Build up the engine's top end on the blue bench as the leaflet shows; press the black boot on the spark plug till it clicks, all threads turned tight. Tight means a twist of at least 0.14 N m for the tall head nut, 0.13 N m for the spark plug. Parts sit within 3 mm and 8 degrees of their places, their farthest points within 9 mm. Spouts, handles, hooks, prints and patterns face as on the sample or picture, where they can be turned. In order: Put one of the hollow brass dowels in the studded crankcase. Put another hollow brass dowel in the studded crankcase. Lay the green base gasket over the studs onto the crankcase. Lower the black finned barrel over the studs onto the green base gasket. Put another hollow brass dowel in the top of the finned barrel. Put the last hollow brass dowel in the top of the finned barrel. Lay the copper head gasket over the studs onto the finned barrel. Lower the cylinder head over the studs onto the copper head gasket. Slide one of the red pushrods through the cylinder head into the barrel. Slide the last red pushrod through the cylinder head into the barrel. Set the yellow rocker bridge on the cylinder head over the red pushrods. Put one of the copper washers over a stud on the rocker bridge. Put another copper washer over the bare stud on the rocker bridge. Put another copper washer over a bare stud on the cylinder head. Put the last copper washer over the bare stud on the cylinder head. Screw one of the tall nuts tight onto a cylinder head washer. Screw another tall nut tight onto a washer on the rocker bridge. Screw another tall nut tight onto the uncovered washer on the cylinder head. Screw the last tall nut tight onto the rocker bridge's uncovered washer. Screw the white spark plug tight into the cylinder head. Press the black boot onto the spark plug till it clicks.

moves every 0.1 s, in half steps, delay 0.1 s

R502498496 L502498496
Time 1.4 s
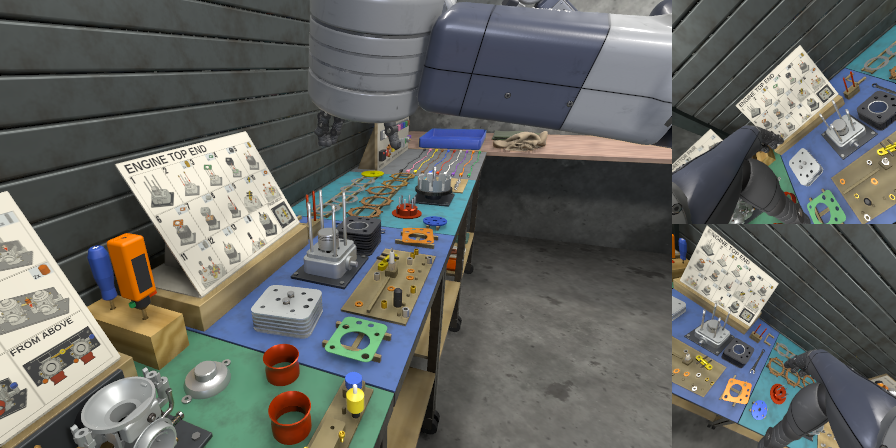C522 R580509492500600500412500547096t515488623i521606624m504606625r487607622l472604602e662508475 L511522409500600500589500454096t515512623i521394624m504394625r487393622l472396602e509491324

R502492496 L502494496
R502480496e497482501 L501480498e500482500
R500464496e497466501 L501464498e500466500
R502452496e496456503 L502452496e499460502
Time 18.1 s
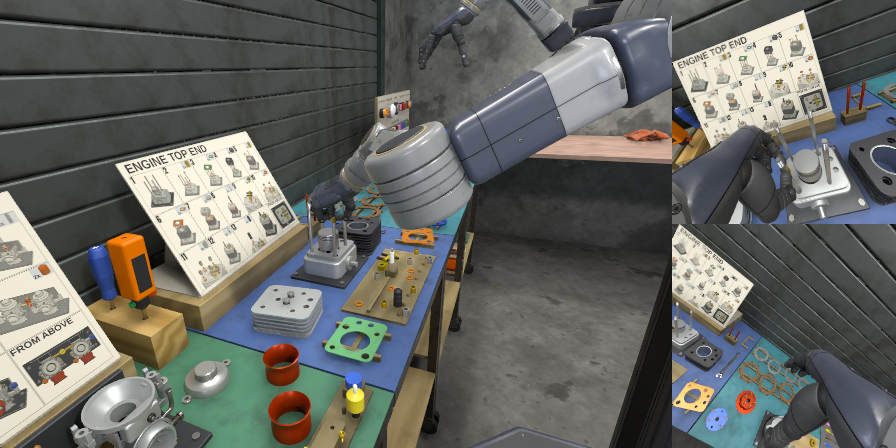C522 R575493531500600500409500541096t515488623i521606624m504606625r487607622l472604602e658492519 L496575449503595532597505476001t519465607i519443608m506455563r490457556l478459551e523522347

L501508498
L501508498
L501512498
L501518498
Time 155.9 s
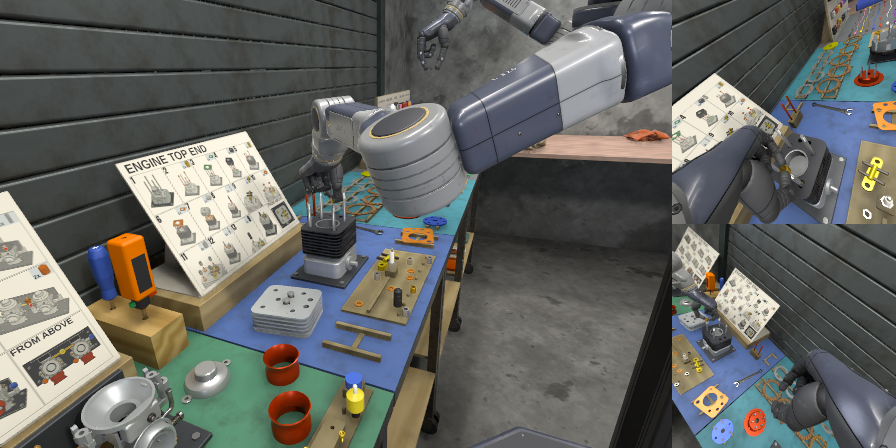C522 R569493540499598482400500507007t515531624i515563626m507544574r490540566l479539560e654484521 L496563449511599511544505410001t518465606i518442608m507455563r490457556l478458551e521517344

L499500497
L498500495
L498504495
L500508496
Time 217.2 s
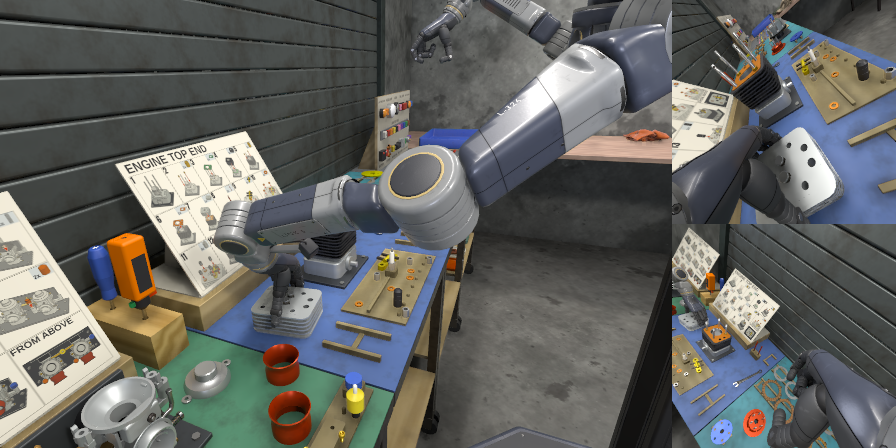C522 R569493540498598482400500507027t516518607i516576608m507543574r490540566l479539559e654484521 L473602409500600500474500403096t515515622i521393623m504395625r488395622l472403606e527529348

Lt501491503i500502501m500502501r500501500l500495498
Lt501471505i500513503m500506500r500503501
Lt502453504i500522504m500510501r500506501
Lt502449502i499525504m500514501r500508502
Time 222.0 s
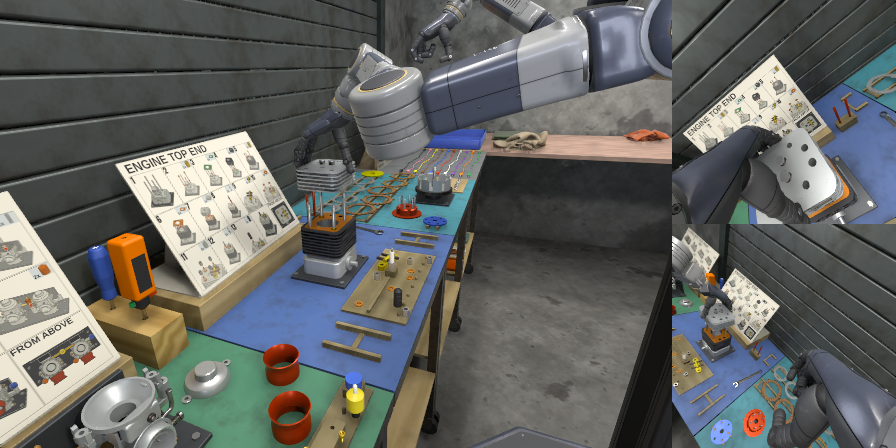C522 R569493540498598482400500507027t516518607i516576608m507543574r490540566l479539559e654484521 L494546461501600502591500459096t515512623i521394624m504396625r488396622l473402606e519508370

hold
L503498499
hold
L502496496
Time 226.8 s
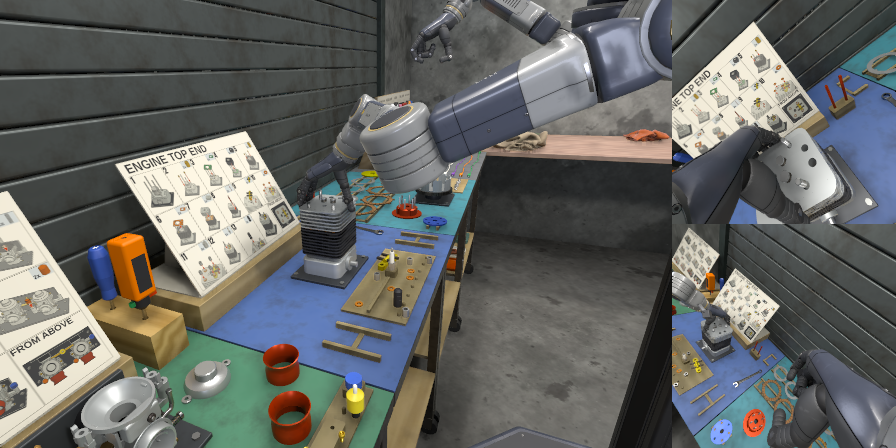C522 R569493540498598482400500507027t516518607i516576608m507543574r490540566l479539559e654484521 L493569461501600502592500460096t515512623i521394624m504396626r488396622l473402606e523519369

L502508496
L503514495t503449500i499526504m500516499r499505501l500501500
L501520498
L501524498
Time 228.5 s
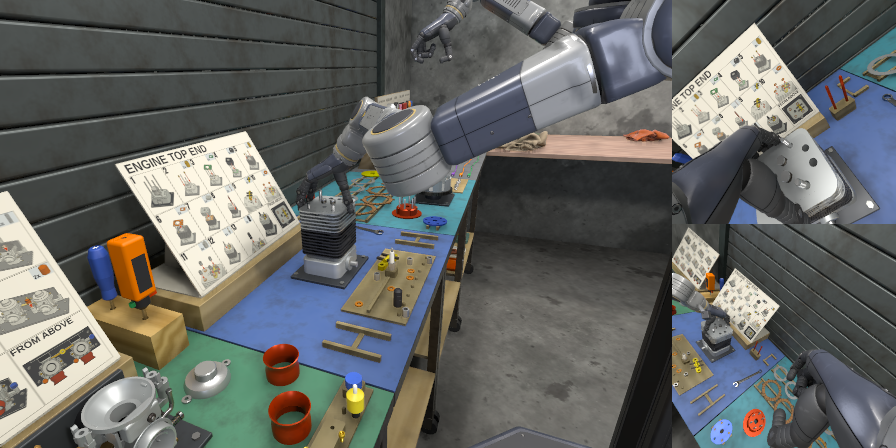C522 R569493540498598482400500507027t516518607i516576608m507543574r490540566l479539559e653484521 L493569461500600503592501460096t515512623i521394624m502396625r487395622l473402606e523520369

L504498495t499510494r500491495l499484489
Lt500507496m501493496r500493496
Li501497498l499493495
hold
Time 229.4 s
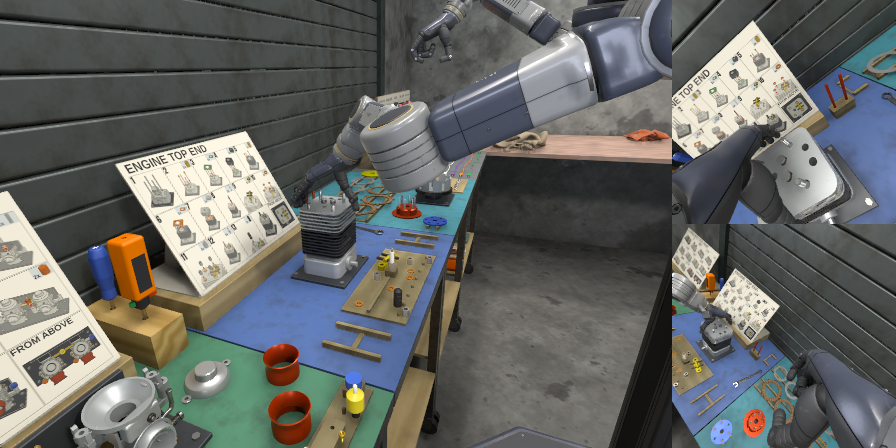C522 R569493540498598482400500507027t516518607i516576608m507543574r490540566l479539559e654484521 L493569461501600502592500460096t515523617i521383617m504383619r487383615l472385594e523519369

Rt502486515i498518516
Rt501476515i499524513
Rt498475509i500518507
Rt500483502
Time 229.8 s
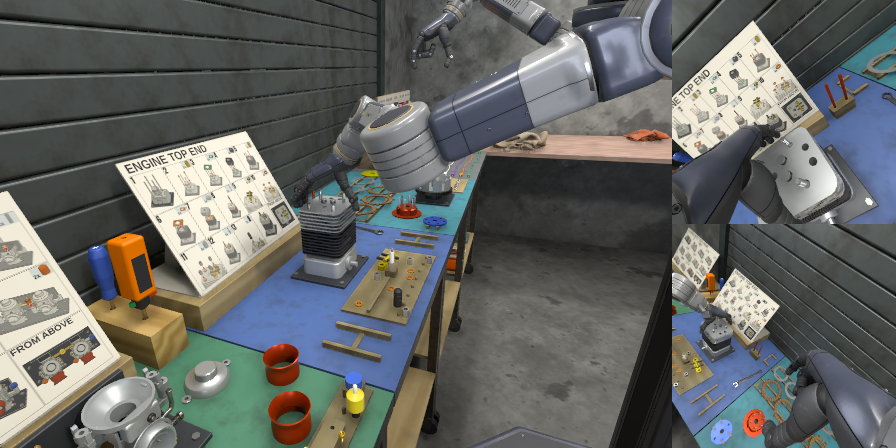C522 R569493540498598482400500507056t518500623i514598624m507543574r490540566l479539559e654484521 L493569461501600502592500460096t515523617i521383617m504383619r487383615l472385594e523519369

Rt498492499i501505499
hold
Rt498499500
hold
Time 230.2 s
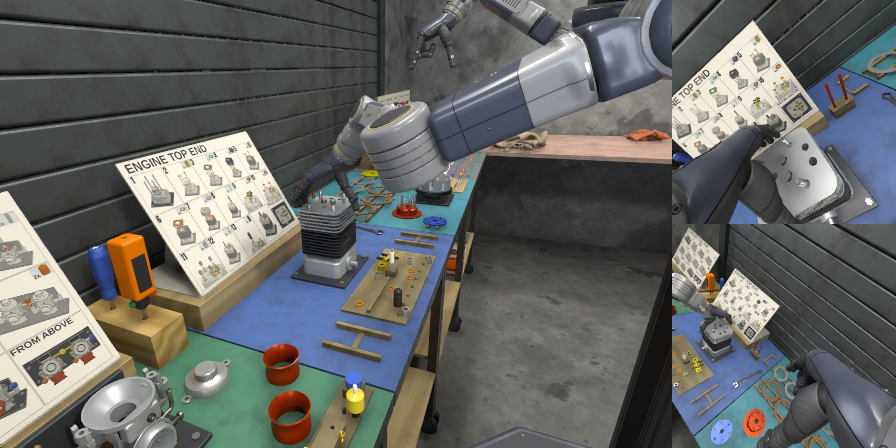C522 R569493540498598482400500507070t516488623i515602625m507543574r490540566l479539559e654484521 L493569461501600502592500460096t515523617i521383617m504383619r487383615l472385594e523519369

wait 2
R500500496t500503501i499500500 L502494496
R484512492500504500500t500514501i500492500 L501476494500502500500
R466528488500508500500t500516501i500489500 L499458484501504498500
R450544485500512500500t500513501i500489500 L495454451501504498500
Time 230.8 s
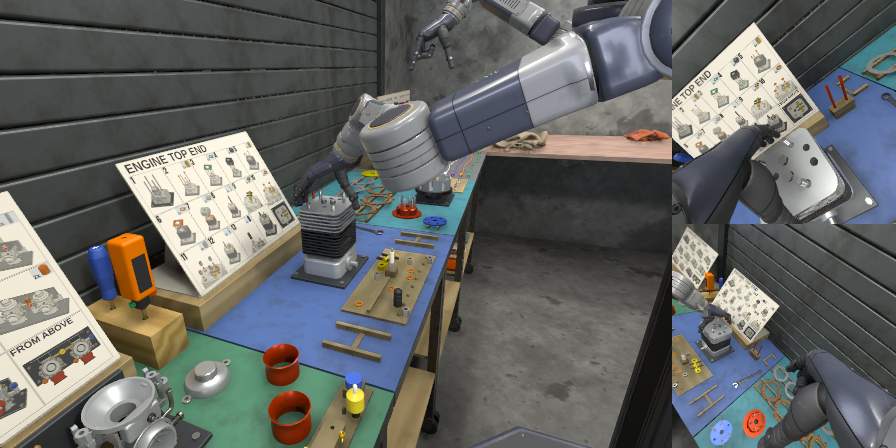C522 R567494540498598482400500508065t515491624i515599626m507543574r490540566l479539559e653485521 L493567461501600502591500459096t515523617i521383618m504383619r487383615l472385594e522518369

R437554483497516501500t500511500i500489500 L489458417503506499500e486498418
R432558481497518501500t500513500i500488500 L488462401504508497500e491500403
R428562479499518502500i500489500 L489462397504508497500e499500404
R429562482499518502500t500510500i500489500e464520505 L488462399504508497500e508500404
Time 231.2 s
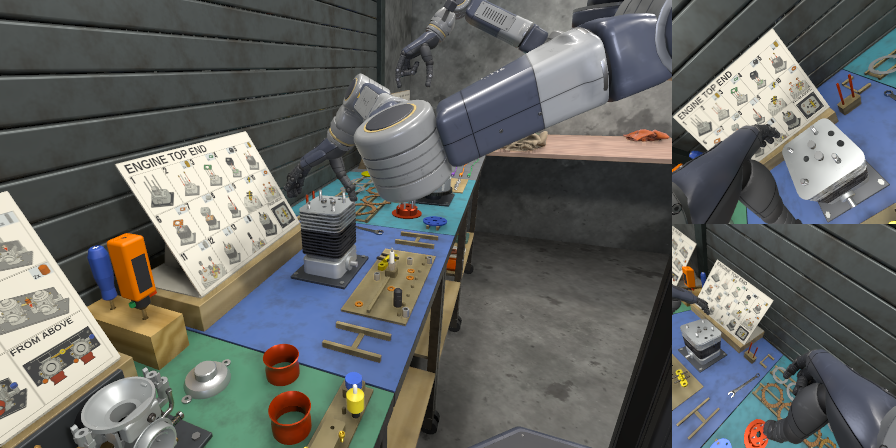C522 R554506537496598481402500519040t515509625i515584626m507543574r490540566l479539559e648490522 L491558445502600504589500455096t515523617i521383618m504383619r487383615l472385594e520517353

R431562482499516502500t500509500i500488500e462518506 L489462402504508497500e514498407
R431564482499516502500t500509500i500488500e455520505 L489462402502508496500e520498412
R429564482499518502500t500509500i500494500e452520504 L488464399501508498500e525496415
R426562483499518502500t500502500 L488464399503508499500e532492415
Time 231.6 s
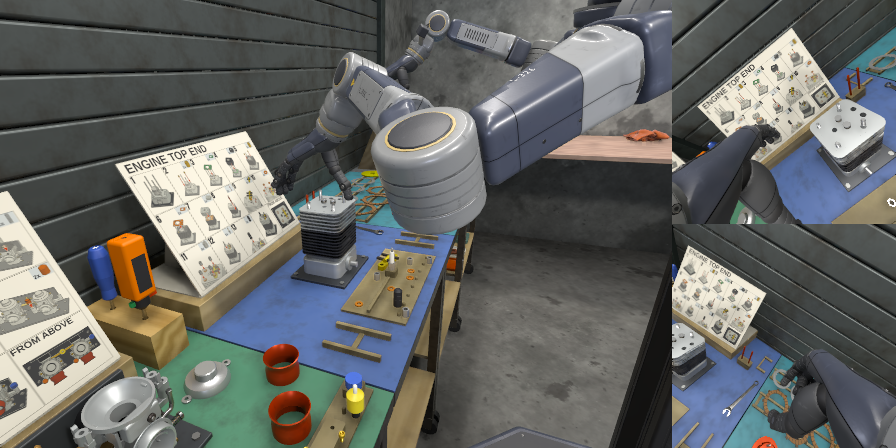C522 R537521533493598480405500532021t515521625i515570626m507543574r490540566l479539559e639495523 L489549424504600506586499450096t515523617i521383618m504383619r487383615l472385594e524518331

R428562483499518502500t500510498i501487497m500500499r500500499l500501499 L488462399504508497500
R429562482499518502500t500503500i500497500m500500501r500501500l500501500 L488462399502508496500
R429562482499518502500t500511497i501489497m499500500r500500499 L488464399502508496500
R428562483499518502500t502524492i503480492m500500497r500500497l500500498 L488464401504508497500
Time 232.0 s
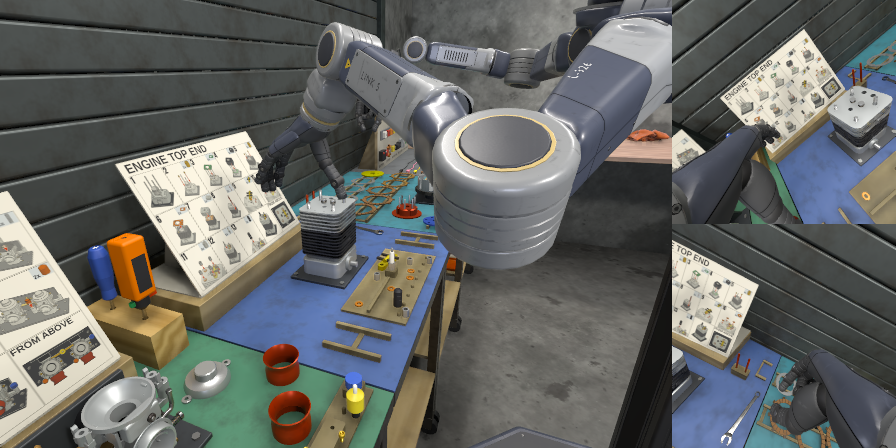C522 R521535529490597480410500544008t515529624i516560624m507543573r490540566l479539559e627499523 L486541401506599508583499445096t515523617i521383618m504383619r487383615l472385594e532517313

R430562484499518502500t499499501i499504501m499500500r500500501l500500501e432518485 L488462401503508499500e541488446
R430564484499518502500m500500501r500500501e431516482 L489462402501508498500e539484452
R430562484499518502500t499489503 L489462402502508496500e534486461
R430562484499518502500 L488464401504508497500e531486468
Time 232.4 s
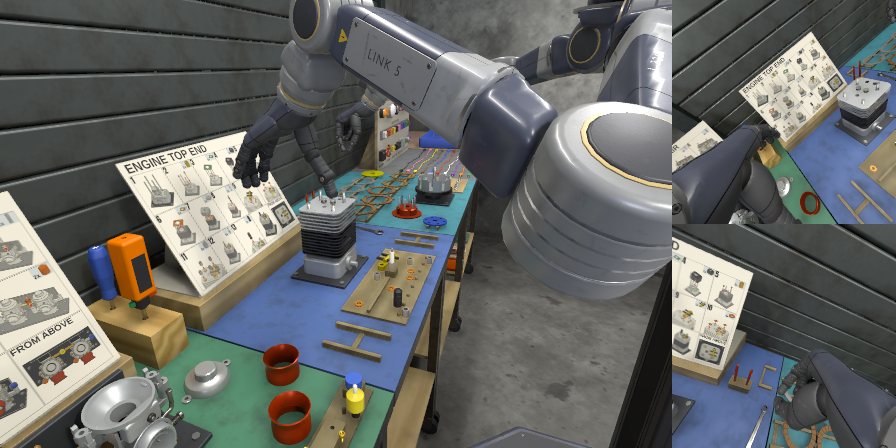C522 R504550526487597480417500556002t515534623i516559625m506543573r490540566l479539559e612503520 L484533379508599510580500439096t515523617i521383618m504383619r487383615l472385594e542515301

R432560485499518502500i500502500 L488464401503508499500
R440556487499516502500 L489462402501508498500
R450552489499514502500 L491462403502508496500
R468542493499510502500 L492466410503506499500
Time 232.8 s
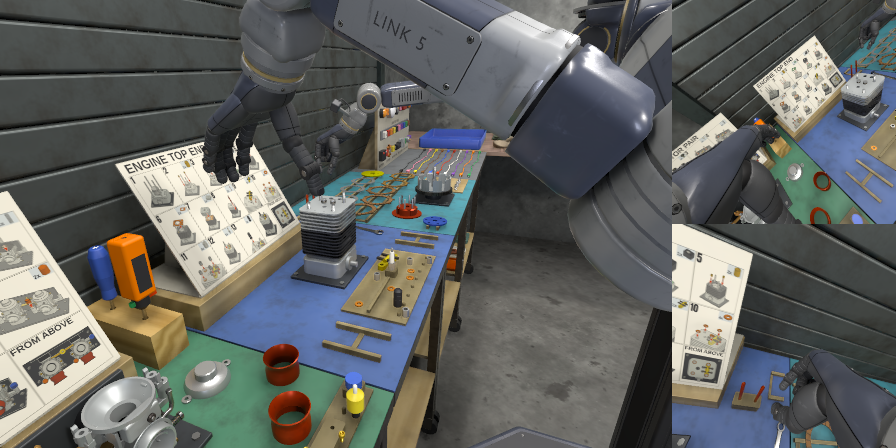C522 R489563522484597481425500566010t515529624i515564625m506544574r490540566l479539560e596508512 L481525357510599511576500435096t515523617i521383618m504383619r487383615l472385594e550512294

R484530497 L491474421503506499500e510476485
R496516498502502501500 L495490445e504484491
L499504469498502499500
L503508490
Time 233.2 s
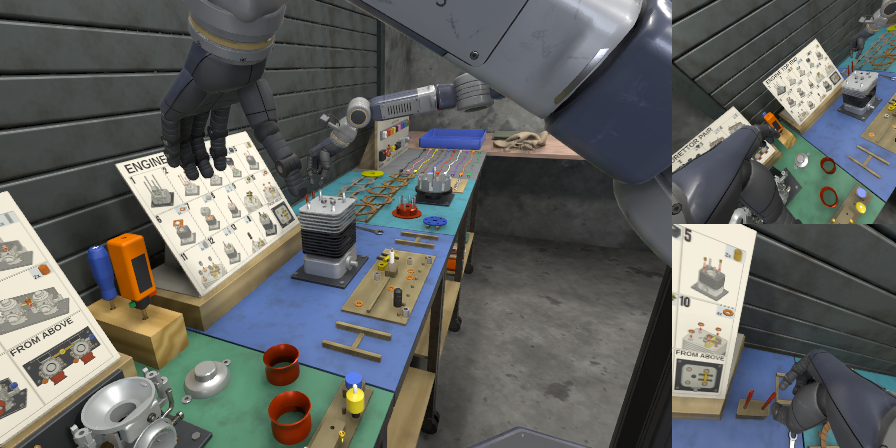C522 R483571521482597481428500569010t515529624i515564625m506544574r490540566l479539560e590511507 L479520340512598513573500431096t515523617i521383618m504383619r487383615l472385594e553509291

L503502499500500500500
hold
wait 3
R504498502 L503500504
R505500504 L504498506
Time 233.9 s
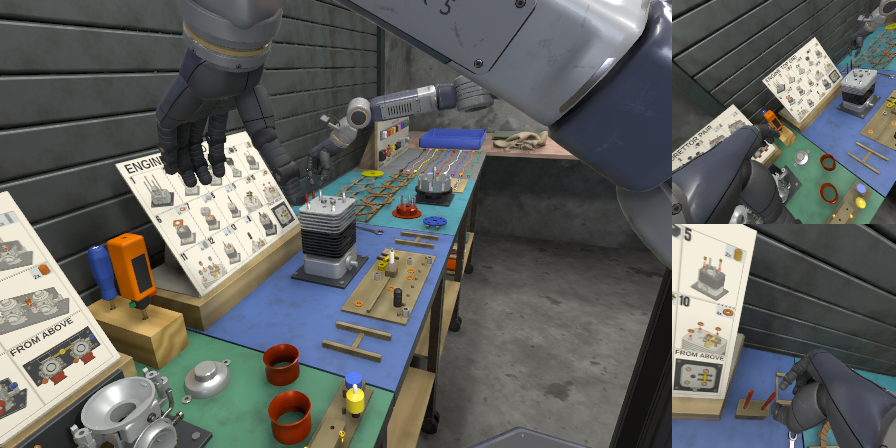C522 R483571521482597482428500569010t515529624i515564625m506544574r490540566l479539560e590511507 L479521338512598513572500431096t515523617i521383618m504383619r487383615l472385594e553510290

hold
L504498502
R503498499
hold
R500500500
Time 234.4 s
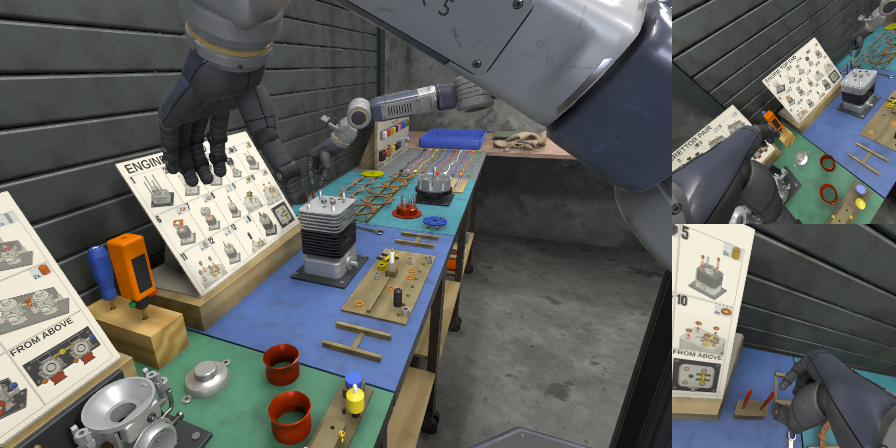C522 R483571521482597482428500569010t515529624i515564625m506544574r490540566l479539560e590511507 L479521339512598513572500431096t515523617i521383618m504383619r487383615l472385594e553510291

R492508498500500504500
R487516498502500505500
R493522501
R498522499
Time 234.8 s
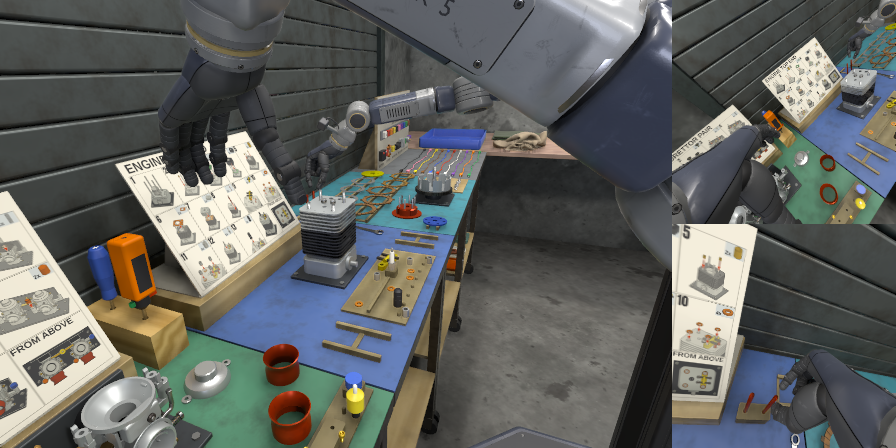C522 R481573521480596482428498569010t515529624i515564625m506544574r490540566l479539560e589512506 L479521339512598513572500431096t515523617i521383618m504383619r487383615l472385594e553510291

R503520499
R504514500
R504508500
hold
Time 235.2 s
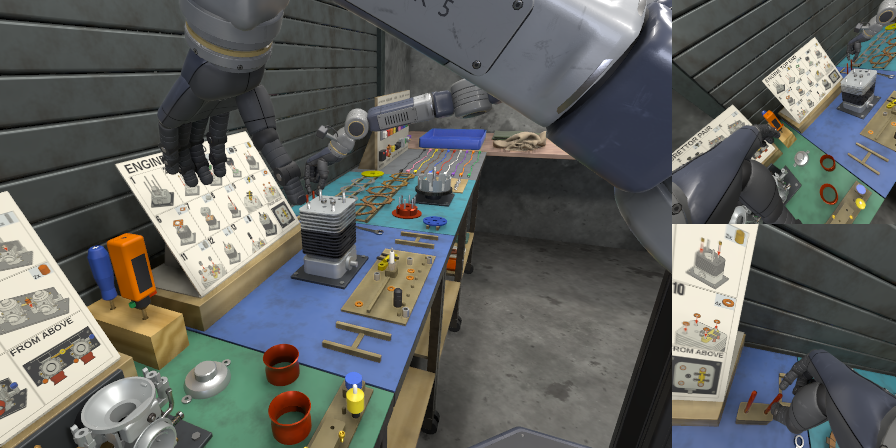C522 R481577521480596483428498569010t515529624i515564625m506544574r490540566l479539560e588514504 L479521339512598513572500431096t515523617i521383618m504383619r487383615l472385594e553510291

hold
Rt500502500i500499500
R502498501499500502500t500505500i500495500
hold
Rt500504500i500495500
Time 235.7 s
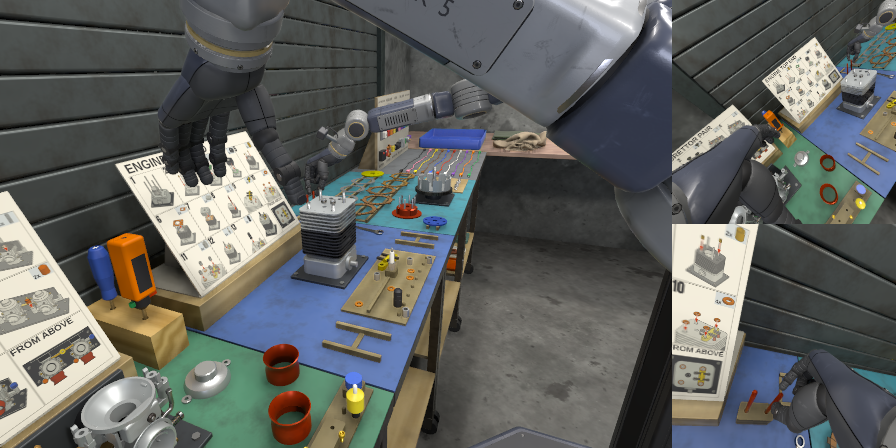C522 R481578521480596482428498569008t515531624i515563625m506544574r490540566l479539560e588514504 L479521339512598513572500431096t515523617i521383618m504383619r487383615l472385594e553510291

Rt500504500i501495500
Ri501495500
Rt500504500i501495500
Rt500502500i500496500
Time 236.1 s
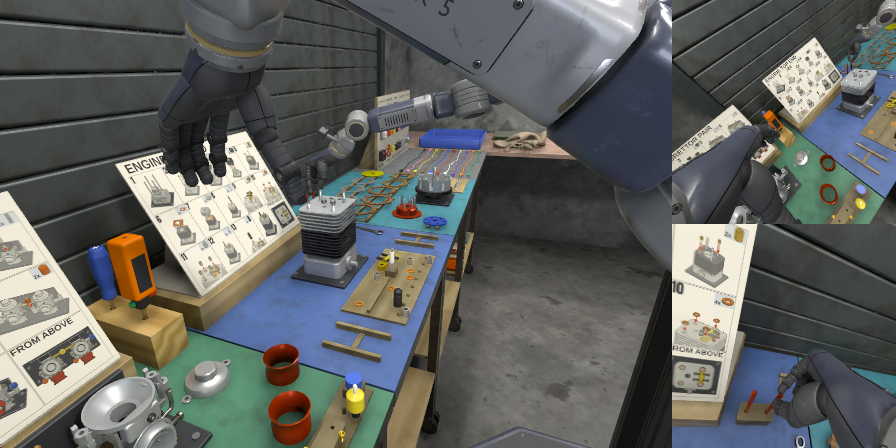C522 R481578521480596482428498569000t515535624i516557626m506543574r490540566l479539560e588515504 L479521339512598513572500431096t515523617i521383618m504383619r487383615l472385594e553510291

Rt501505498i501495498m500500499r500500499l500500499
Rt501510496i501490495m500500497r500500497l500500497
Rt502514495i503486494l501500497
Ri502487495m500500497r500500497
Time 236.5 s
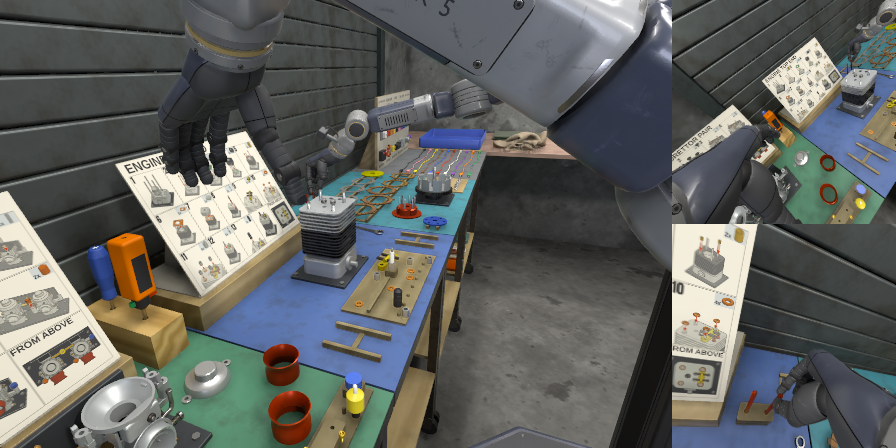C522 R481578521480596482428498569000t515536624i516555625m506544573r490540565l478540559e588514504 L479521339512598513572500431096t515523617i521383618m504383619r487383615l472385594e553510291

Rm500500497r500500497l501501498
Rm500500497l501500498
R503496499m500500497r500500497l500500498
R503480499m500500497r500500497l500500498e498486504
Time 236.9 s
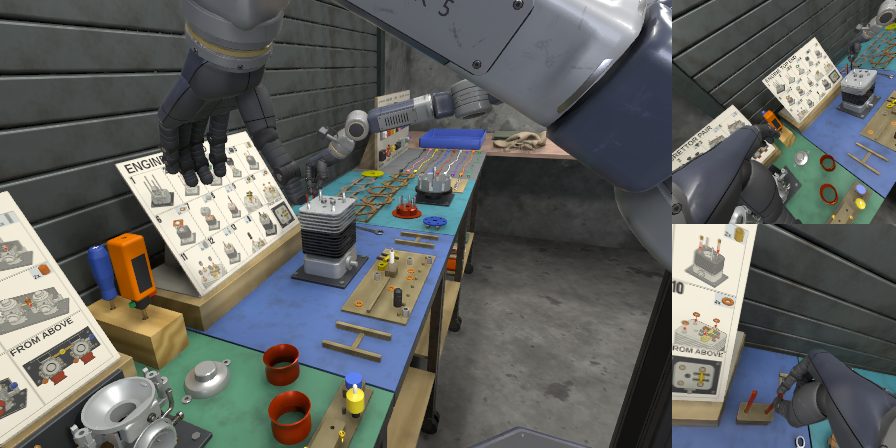C522 R481578521480596482428498569000t515537624i516555625m506544569r490540562l479540556e588515504 L479521339512598513572500431096t515523617i521383618m504383619r487383615l472385594e553510291

R504464500e499478511
R504456500m500500497r500501497l500501498
R504454500
R503450499500498500500m500500497l500501498
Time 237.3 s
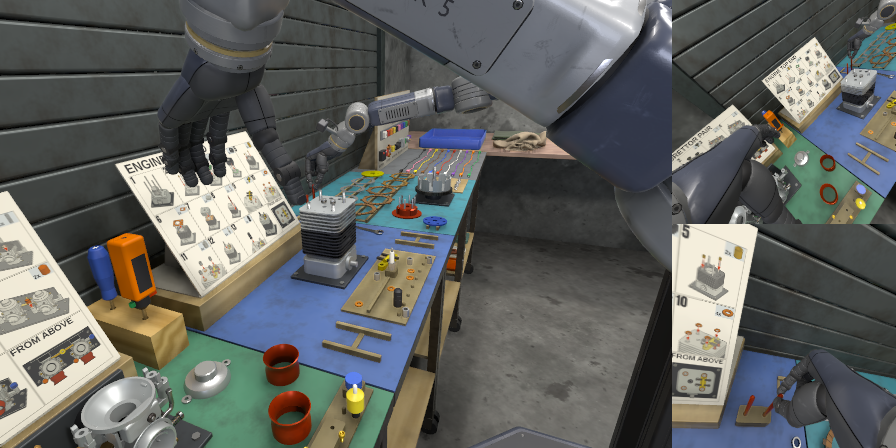C522 R481572521479596482428497570000t515537624i516555625m506544566r490540559l479540554e589511506 L479521339512598513572500431096t515523617i521383618m504383619r487383615l472385594e553510291

R504448497500494500500
R510444474500488500500m500501498r500501499
R519438447501482498500
R525438430499478497500e516474519
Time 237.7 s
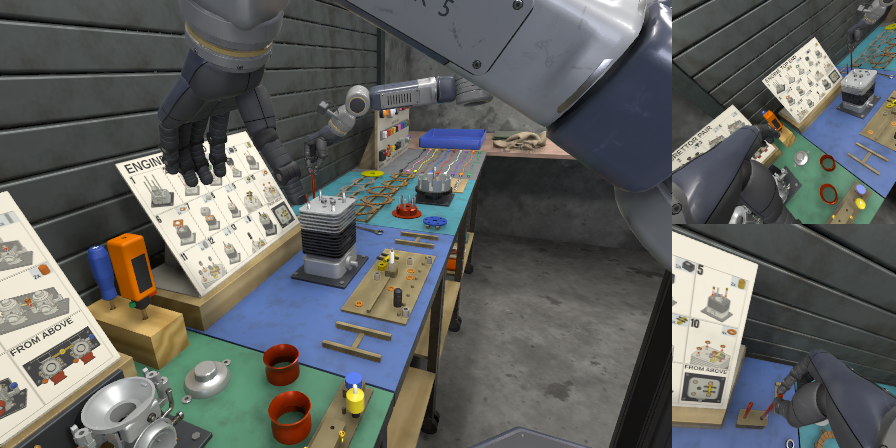C522 R481560519480596482425497566000t515537624i516555625m506544564r490541557l478541552e591507509 L479521339512598513572500431096t515523617i521383618m504383619r487383615l472385594e553510291

R524438423498476499500r499501499l500501499e515472516
R525440421498476499500e510476511
R525440421499476497500e507478508
R525442421499476497500e502476505
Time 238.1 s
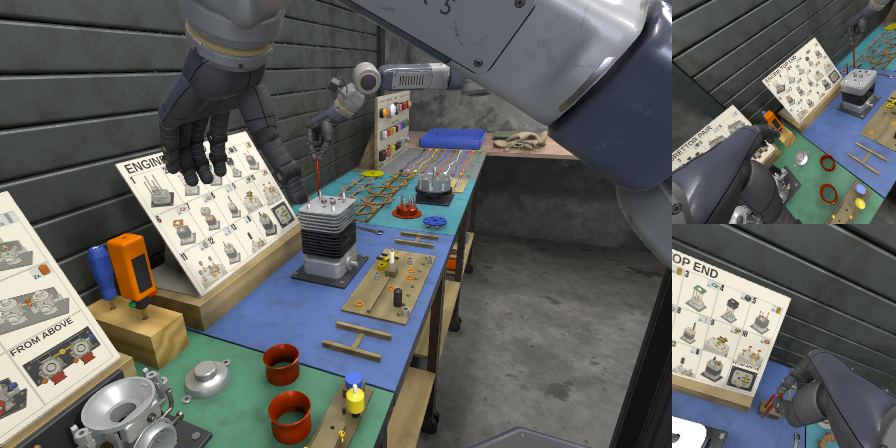C522 R486547502485596478415498552000t515537624i516555625m506545563r490542556l478542551e595501513 L479521339512598513572500431096t515523617i521383618m504383619r487383615l472385594e553510291

R524440423498476499500e496474503
R524440423498476499500
R523446424498478499500
R519466436498480499500
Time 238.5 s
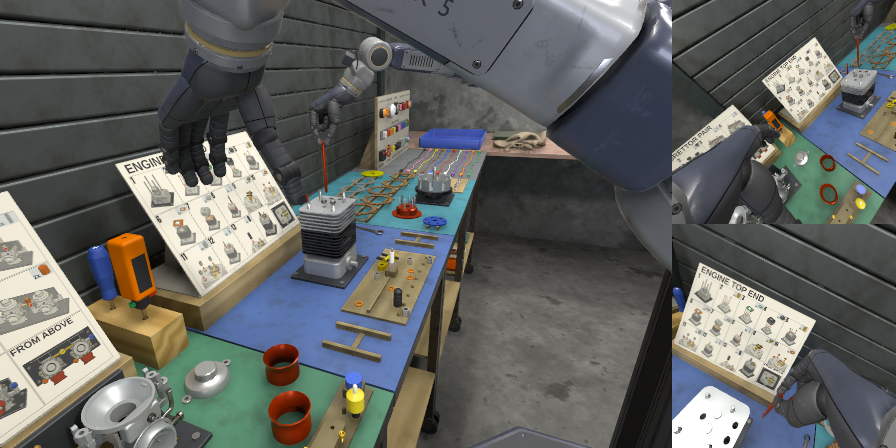C522 R492534484490597476407499536000t515537624i516554625m506545563r490542556l478542551e596496514 L479521339512598513572500431096t515523617i521383618m504383619r487383615l472385594e553510291

R517488450499484497500
R511510472500490500500
R505522489500496500500e498506499
R502518501
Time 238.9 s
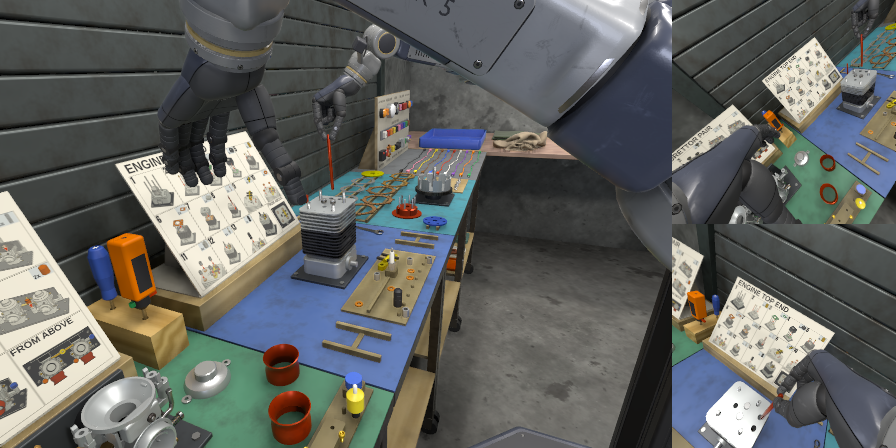C522 R495530473494597475403500524000t515537624i516554625m506545563r490542556l478542551e594495514 L479521339512598513572500431096t515523617i521383618m504383619r487383615l472385594e553510291

hold
hold
R504498500
hold
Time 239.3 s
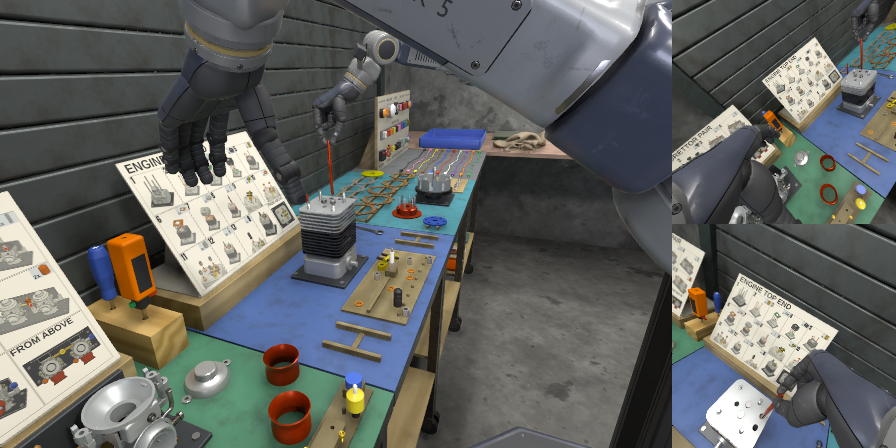C522 R495533473494597475403500524000t515537624i516554625m506545563r490542556l478542551e594495514 L479521339512598513572500431096t515523617i521383618m504383619r487383615l472385594e553510291

R505500503500500504500
R505502503498502508500
R506504501
R504506500499500502500
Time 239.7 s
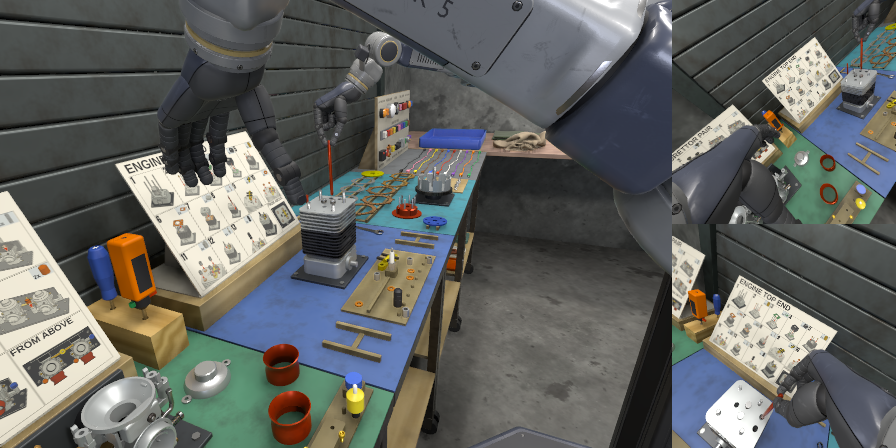C522 R495533473491596474403497524000t515537624i516554625m506545563r490542556l478542551e596497514 L479521339512598513572500431096t515523617i521383618m504383619r487383615l472385594e553510291

R502508501
R502510501
R502510501
R504508500
